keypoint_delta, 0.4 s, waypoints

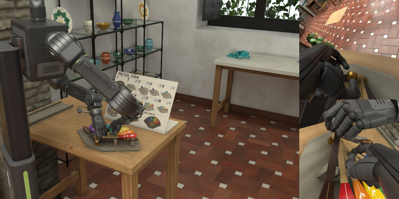R -158 755 1429, -4 100 1, -93 -4 36, 0, tips 27 66 79, 24 92 102, 4 34 54, -8 31 49, -19 32 45. L -248 749 1394, 1 100 -1, -42 1 91, 12, tips 15 -22 90, 14 -57 92, 6 -36 62, -8 -34 55, -18 -33 50. Base. Camera 1639, 1 36 93, 100 -2 0

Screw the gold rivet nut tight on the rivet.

R500502500500501500500501500t501499500i500499501m500500500r500500501l500500500 L499501500502500496498500504t500498500i501503500m500500500r500500499l500500500 B500500500
